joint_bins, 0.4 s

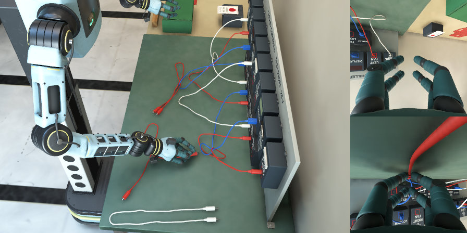R joints -6 43 -41 89 -58 -14 8, 458 -225 28, 81 26 -52, -30 95 1, 3, tips 18 -8 131, 19 12 131, -19 6 131, -19 -6 131. L joints 7 99 -76 136 -45 -71 46, 355 423 228, 87 31 -38, -34 94 0, 18, tips 18 18 131, 19 -17 131, -19 -17 131, -19 17 131. Torso joints 901. Base. Camera 465 -967 1112, -5 64 -76, 100 8 0

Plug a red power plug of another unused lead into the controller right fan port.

129 136 122 138 140 121 123 0 128 129 128 128 128 128 128 128 128 128 128 128 128 128 128 128 128 128 128 44 128 128 128 128 128 128 128 128 128 128 128 128 128 128 128 128
